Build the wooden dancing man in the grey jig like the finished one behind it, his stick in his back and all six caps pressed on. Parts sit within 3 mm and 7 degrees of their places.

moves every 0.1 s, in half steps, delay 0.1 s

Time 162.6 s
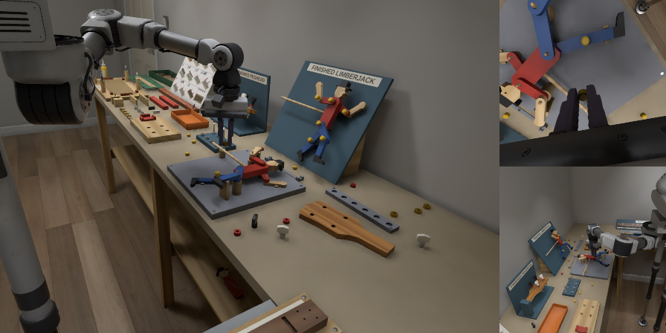C525 R491590459499600500400499495013e409520492

R620512443e634518489
R604532451e617522483
R584550461
R549552478
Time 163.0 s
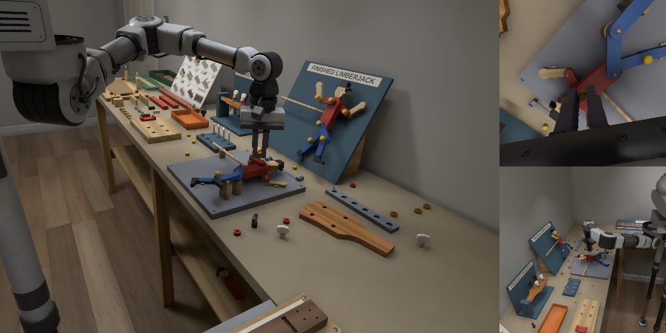C525 R510594450499600500400499495013e429523490

R521542492
R502524499
hold
hold
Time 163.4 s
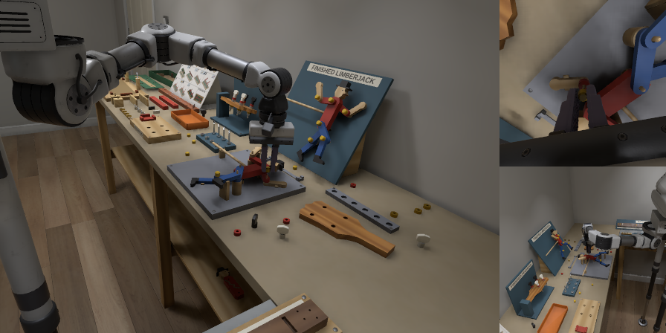C525 R515601448500600500400500495013e437527489

hold
R498510501
R496522501
R498526501
R500520500
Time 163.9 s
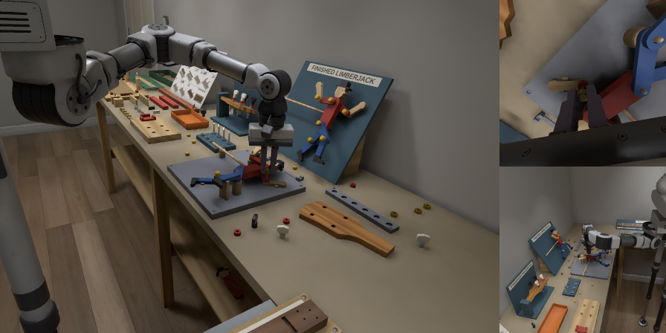C525 R515603448499600500400499495013e437528489

R500512500
hold
hold
hold
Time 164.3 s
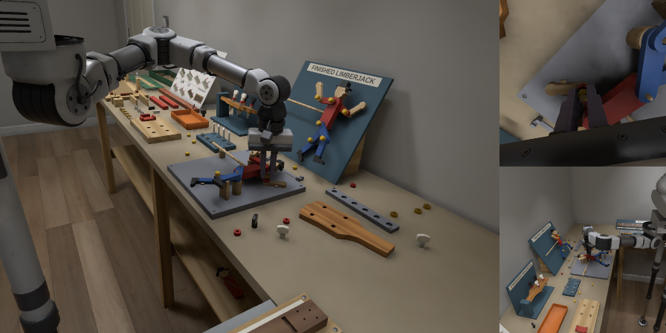C525 R515606448500600500400500495013e437529489

R500500500498500501510
R500500500498500501508
hold
hold
hold
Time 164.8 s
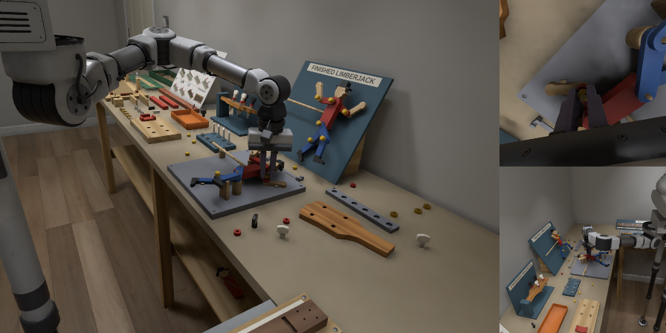C525 R514606448499600499400499495020e437529490

hold
R500496500
R500490500
R501484502
R499484504
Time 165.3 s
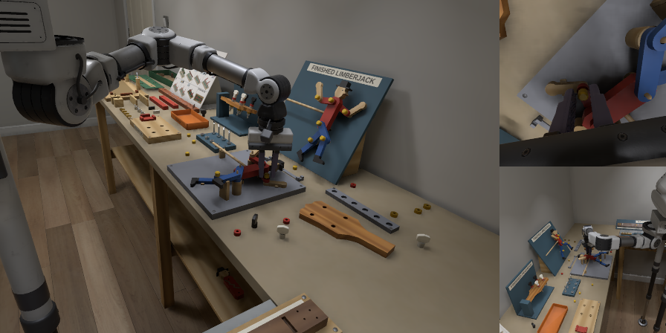C525 R515605448499600499400499495021e437529490

R499488504
hold
hold
R500500500501500502479
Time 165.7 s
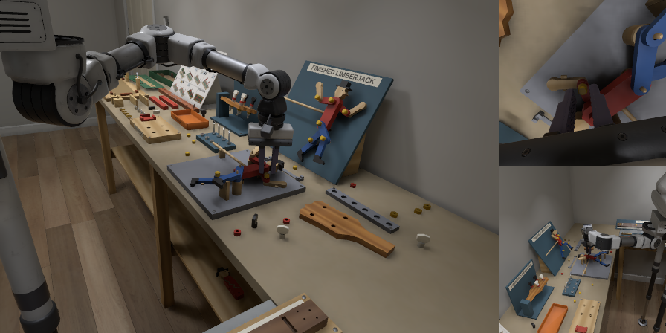C525 R514603448499600499400499495021e436528489

hold
hold
hold
hold
